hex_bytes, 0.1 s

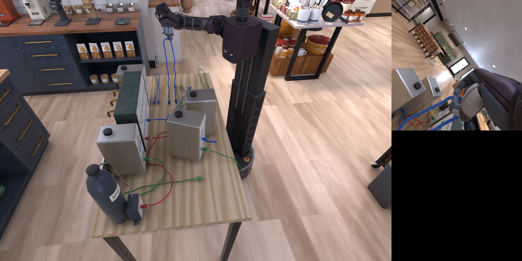R -138 478 1150, 1 85 -53, 38 -50 -78, 0, tips 14 29 91, 16 42 92, 5 37 53, -8 37 47, -18 35 43. Base. Camera 1830, 0 71 70, 100 0 0

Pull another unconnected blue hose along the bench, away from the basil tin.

800800800800800800FFF800800800800800800800800800800800800800800800800800800
